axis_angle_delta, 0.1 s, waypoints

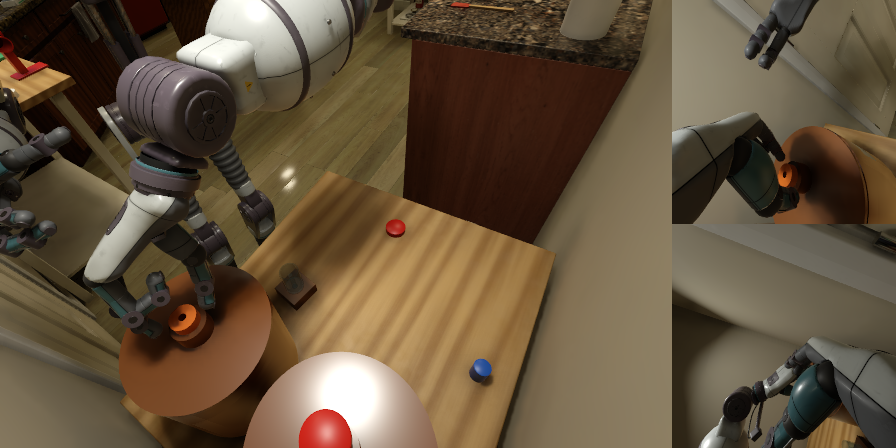R 411 -247 374, 56 80 21, 83 -54 -15, 119, tips 21 -14 152, 30 130 154, 6 130 155. L 614 -220 248, 36 -10 -93, 22 98 -2, 30, tips 22 -23 153, 22 -92 154, 8 -54 86. Base. Camera 916 -162 628, -52 36 -77, 67 74 -11

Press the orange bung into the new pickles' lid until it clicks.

right position: 0.1 0.0 0.0; rotation: -0.29 -0.96 -0.02 0.4; thumb: 0.0 0.0 0.0; index: 0.0 0.0 0.0
left position: 0.0 0.0 0.6; gripper: 3.1; thumb: -0.1 0.1 0.0; index: 0.0 -0.1 0.0; middle: 0.0 0.0 0.5
base: 0.0 0.0 0.0
